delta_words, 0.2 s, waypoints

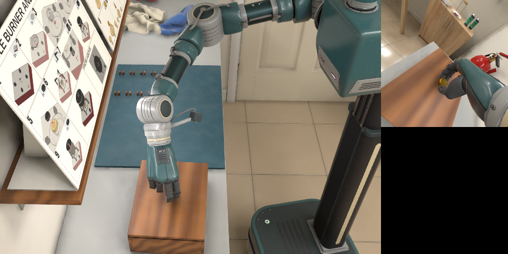R -54 938 725, 1 100 -1, 19 -2 -98, 18, tips 15 31 124, 24 63 125, 6 65 125, -9 40 60, -19 36 59. Base. Camera 1043, 0 70 72, 100 0 0

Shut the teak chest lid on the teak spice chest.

R down 4 tipleft 1 close 15t503527489i498486495m500487494r500500499l501500500 B500500500
